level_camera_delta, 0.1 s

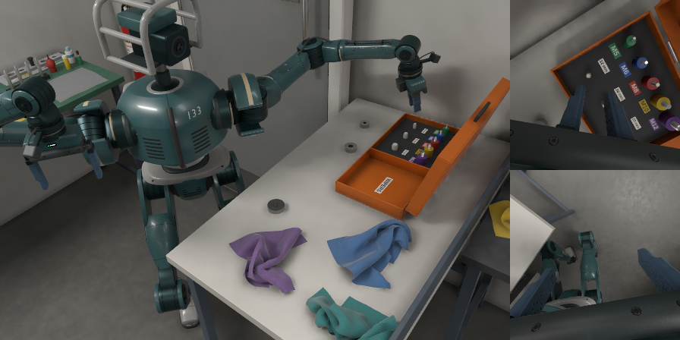R -470 587 760, 0 100 0, -98 0 -22, 110. L 450 753 1229, 25 97 8, 12 5 -99, 27. Base. Camera 879, -6 62 78, 100 9 0

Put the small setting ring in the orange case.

R500500500 L474499513499511510500 B500500500
